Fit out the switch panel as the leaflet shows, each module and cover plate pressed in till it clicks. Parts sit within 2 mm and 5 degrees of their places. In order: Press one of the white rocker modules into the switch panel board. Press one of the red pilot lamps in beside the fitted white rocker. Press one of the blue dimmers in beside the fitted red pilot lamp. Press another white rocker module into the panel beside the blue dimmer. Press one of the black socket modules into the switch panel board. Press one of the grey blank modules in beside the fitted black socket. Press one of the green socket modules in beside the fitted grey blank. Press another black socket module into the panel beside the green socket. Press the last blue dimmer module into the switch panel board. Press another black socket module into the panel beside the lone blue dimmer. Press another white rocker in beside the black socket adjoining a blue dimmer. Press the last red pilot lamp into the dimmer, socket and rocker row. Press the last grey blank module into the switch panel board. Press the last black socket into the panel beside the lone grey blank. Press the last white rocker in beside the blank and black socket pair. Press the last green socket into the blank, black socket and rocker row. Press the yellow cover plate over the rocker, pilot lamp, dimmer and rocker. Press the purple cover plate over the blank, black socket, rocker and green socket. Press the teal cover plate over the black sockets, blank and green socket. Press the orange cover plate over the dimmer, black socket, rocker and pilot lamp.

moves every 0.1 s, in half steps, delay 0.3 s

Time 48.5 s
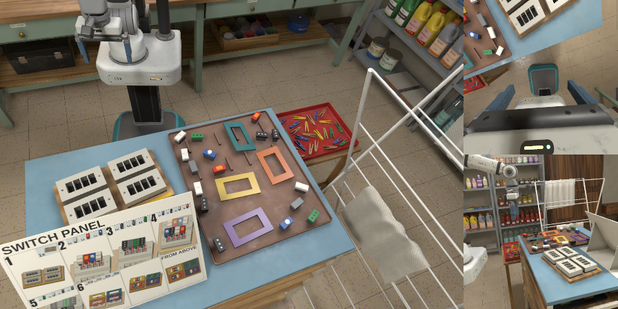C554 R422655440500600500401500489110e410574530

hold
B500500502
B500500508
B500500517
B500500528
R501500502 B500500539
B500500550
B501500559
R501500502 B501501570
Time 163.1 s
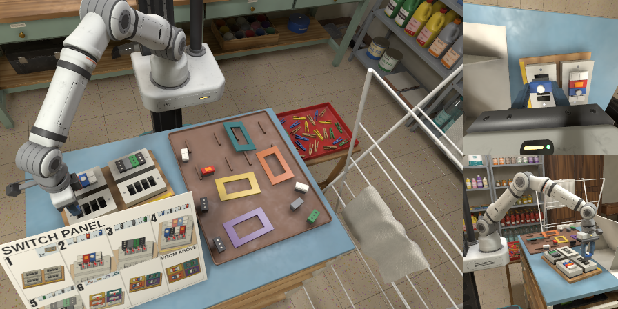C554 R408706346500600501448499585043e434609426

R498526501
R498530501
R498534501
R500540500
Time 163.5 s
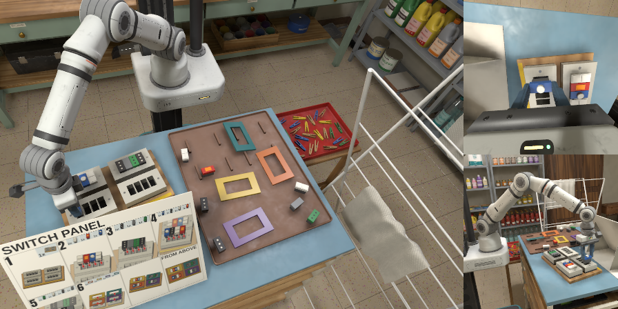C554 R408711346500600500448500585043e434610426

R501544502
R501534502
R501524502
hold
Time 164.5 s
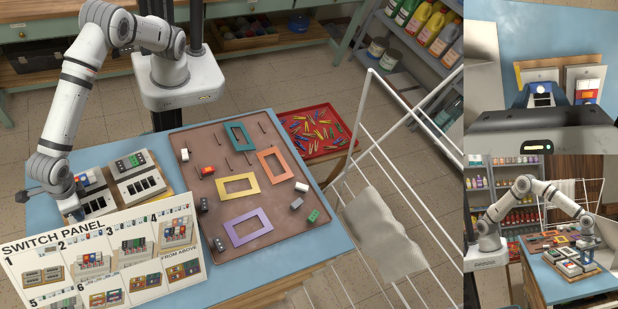C554 R408717346499600500448500585043e433613424

R501496502500500500511
hold
hold
R500498500
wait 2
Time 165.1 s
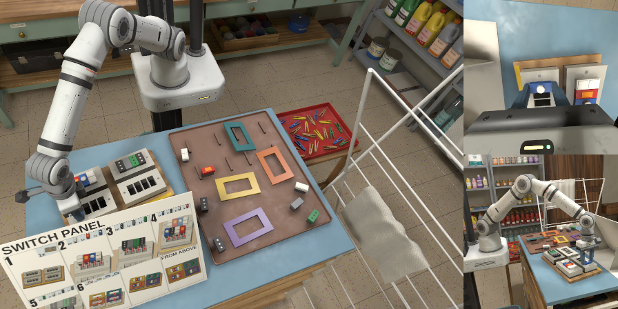C554 R408717346499600500448500585047e433613424

R504486502
R510464502
R528446505
R556440507500502500500
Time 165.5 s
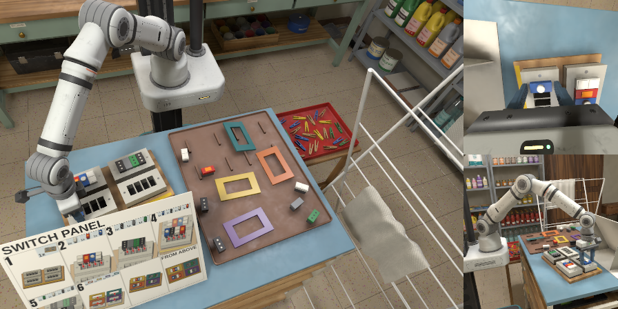C554 R408717346499600500448500585054e433613424

R581446512501504502503
R597456514501504502500
R604464516500504500500
R607470516
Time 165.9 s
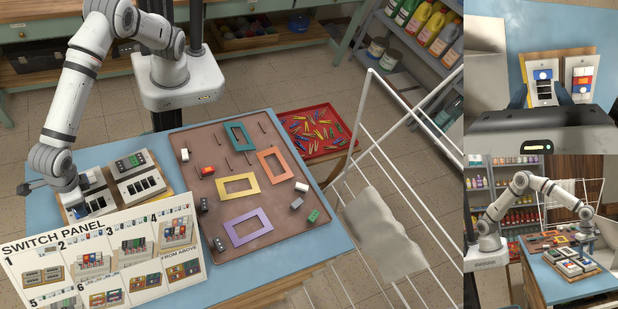C554 R414707347499600500448500586054e437607428

R608470518500502500500
R606466519498502501500
R602460520498504501500
R601454521
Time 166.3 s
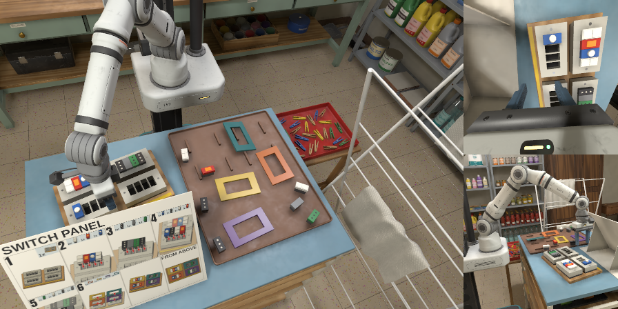C554 R435699350499600499451500587057e448599433

R598452521
R598452521500500500500
R599454520498500501500
R602458515
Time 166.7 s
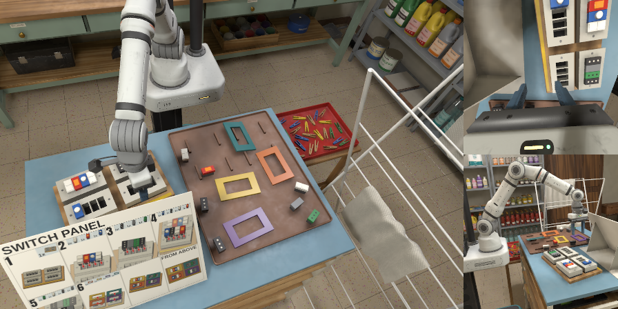C554 R457691354497600499453500588057e458594440

R605472505
R607488492500498503500
R603512475
R591536456
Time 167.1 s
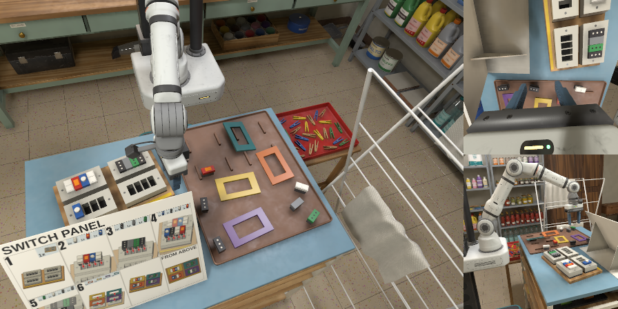C554 R479681358496600498453500588057e466590446

R572556440
R555568432499498498500
R544574428497498500500
R532580427
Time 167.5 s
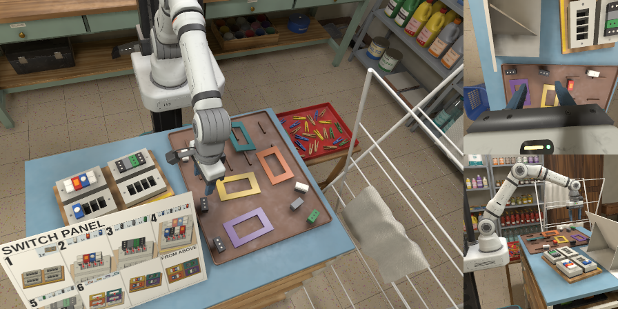C554 R500683353494600498452499588057e476596439

R525582431
R519580436
R512570450
R505558466
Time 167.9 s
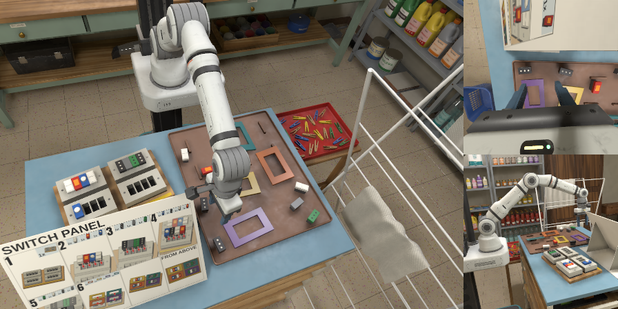C554 R510698339494600497451500587057e484613425

R500540482
R499524493
R499514498500498500500
R498510501
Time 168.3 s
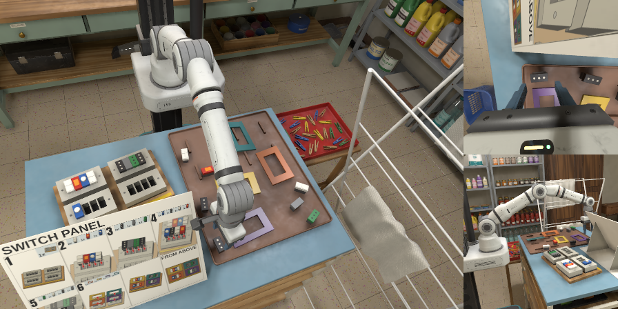C554 R513713328494600497451500587057e487629415

R498508501
R498504501
hold
R500500500
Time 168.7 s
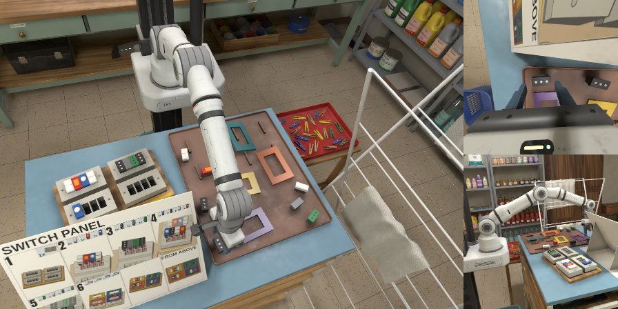C554 R513717328494600497451500587057e487632414

hold
R500500500
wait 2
R497512500
R494526500500502500500
R494528500
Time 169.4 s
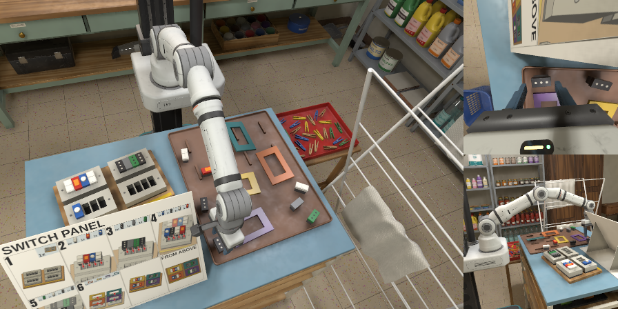C554 R513718328494600497451500587057e487632413

R497520500
R500510500
hold
hold
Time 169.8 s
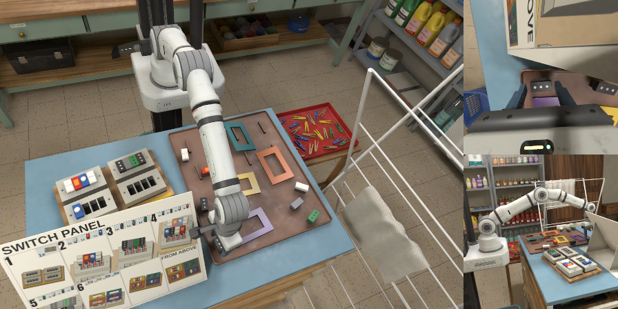C554 R512722327494600497451500587057e487633413

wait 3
R500498500500500500477
hold
hold
R500500503
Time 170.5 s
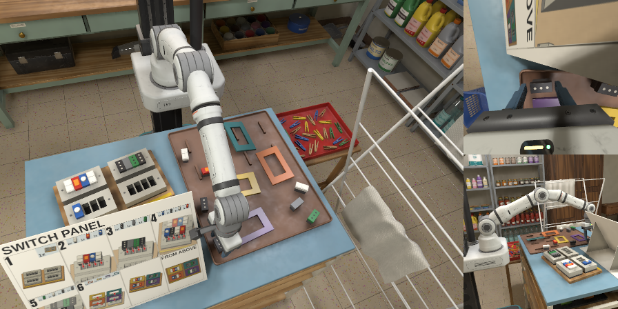C554 R513723327494600497451500587057e487634412

hold
hold
R500488500
R501466504
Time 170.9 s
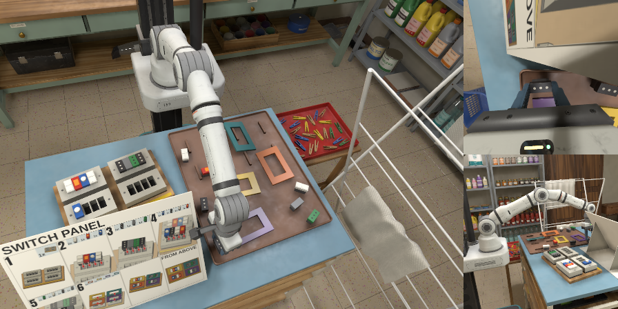C554 R513723327494600497451500587044e487634412

R499440517499502498500
R497420537499504498500
R493408553500506500500
R491406566501506502500
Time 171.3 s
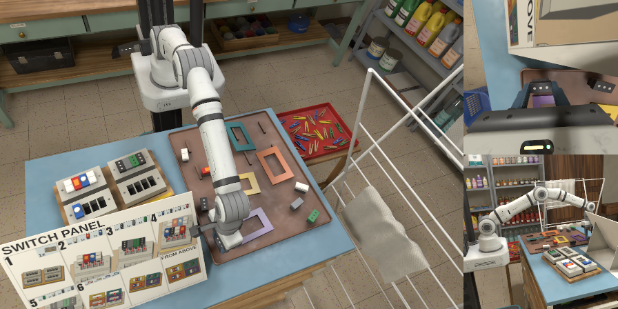C554 R513719328494600497451500587043e487632413

R481410572501506502500
R471414573
R454418569502498499500
R438424559503494500500
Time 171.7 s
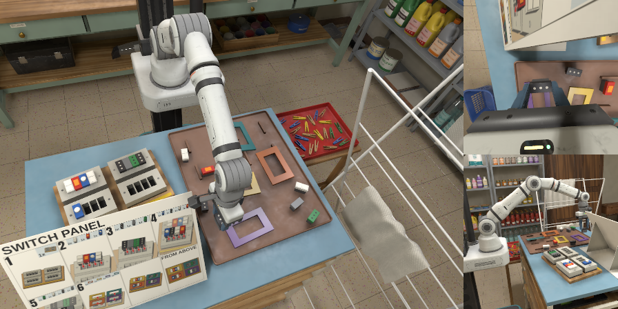C554 R511700340494600496455501589043e485615423

R417438548501490502500
R401456535501486502500
R389478522501486502500
R386500509501488502500
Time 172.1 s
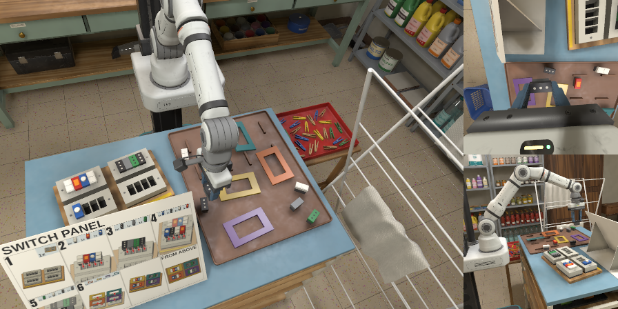C554 R502685352495600496454501589043e478598438

R387520500501492502500
R390534495501496502500
R391540491501498502500
R393544487
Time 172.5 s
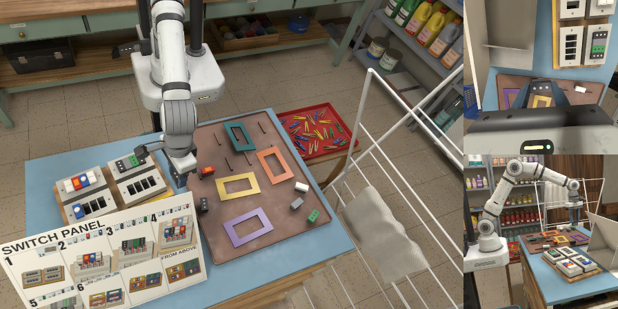C554 R477680357495600496445500584043e467590446

R393546484
R393544484498502501500
R391540484498504501500
R391534484498504501500
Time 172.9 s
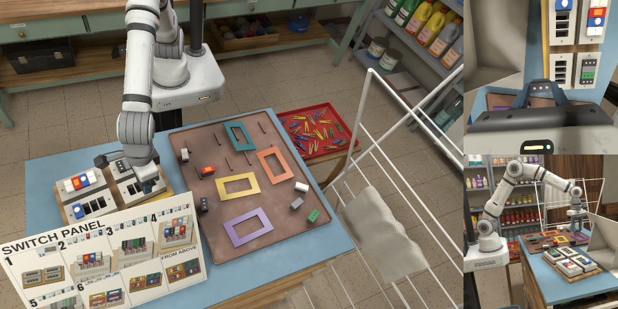C554 R457688355494600497444499583043e459592442

R392530485500504500500
R396526487500504500500
R410522491498504501500
R431520494
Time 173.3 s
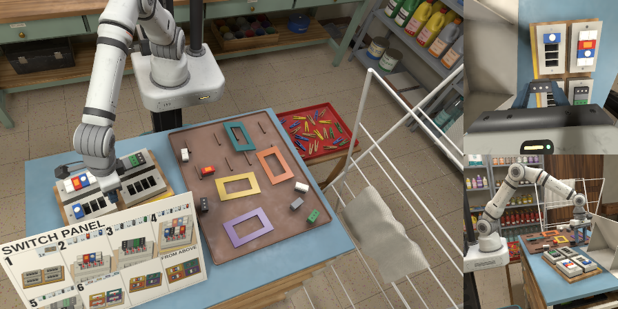C554 R434697352494600497446499584043e449597436

R458518497
R483516499
R497512500
R501508502
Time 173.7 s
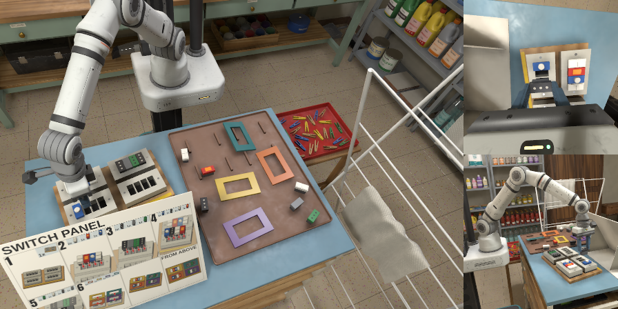C554 R414702349494600497448500585043e440602432

R501506502
R500506500
hold
hold
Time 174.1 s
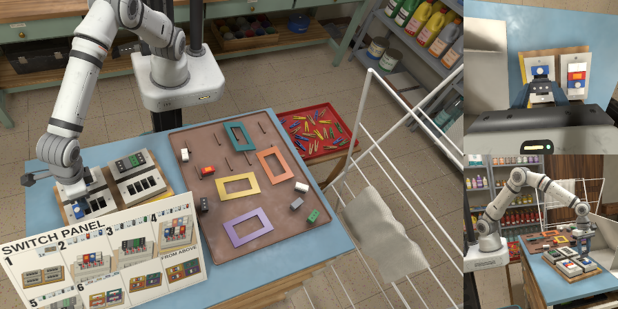C554 R413705349494600497448500585043e439603431

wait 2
R500512500
R497524500
R497530500498502501500
R500528500
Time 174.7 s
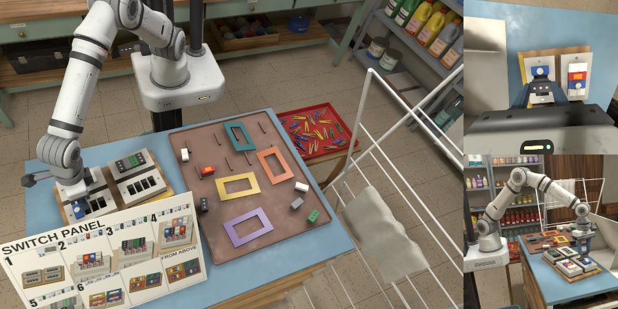C554 R413706349494600497448500585043e438603431

R501532502500500500500
R500536500
R500542500
R500542500
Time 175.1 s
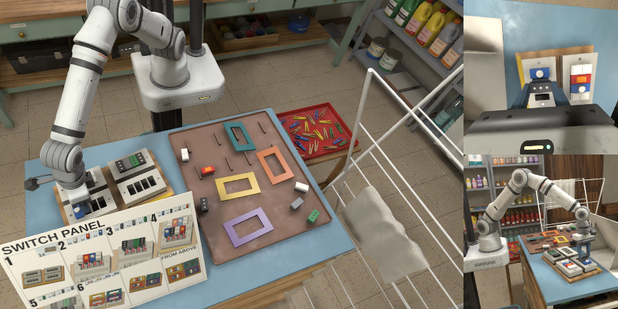C554 R413711349493600496448500586043e438605429

R498534501
hold
hold
R501510502
